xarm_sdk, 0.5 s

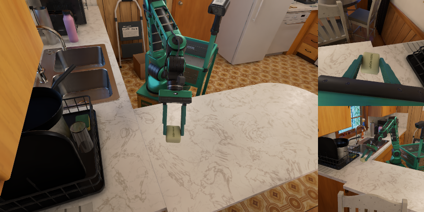R 833 278 194, 68 32 -66, 42 -91 -1, 57. Camera 1262 393 752, -66 -28 -69, -44 90 5
arm.set_servo_cartesian([832.9, 278.4, 193.6, -179.5, -48.5, 24.2])
arm.set_gripper_position(381)

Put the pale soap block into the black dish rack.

arm.set_servo_cartesian([870.0, 212.7, 208.7, -179.7, -47.8, 3.6])
arm.set_gripper_position(306)
